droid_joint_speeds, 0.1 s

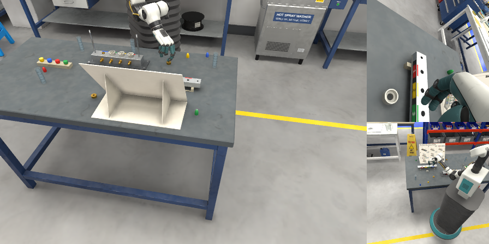R joints 30 -1 88 5 -81 -24, 590 -220 980, 6 -16 -99, 93 37 -1, 38, tips 15 20 124, 24 73 126, 6 73 125, -10 40 66, -21 39 60. Torso joints 447. Base. Camera 1625 -722 1663, -60 36 -71, 50 87 1

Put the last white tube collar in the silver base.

[0.15, -0.11, -0.78, 0.24, 0.56, -0.73, 0.60, 0.000, 0.000, 0.000, 0.000, 0.000, 0.000, 0.000, 0.000, 0.000, 0.000, 0.000, 0.000, 0.000, 0.000, 0.000, 0.000, 0.000, 0.000, 0.00]
